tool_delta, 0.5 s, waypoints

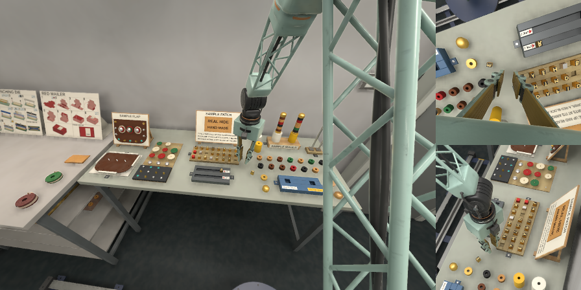R 141 587 580, 0 100 0, -85 0 52, 27. Camera 660, 0 65 76, 100 0 0

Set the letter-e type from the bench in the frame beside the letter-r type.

R528435507500500500500
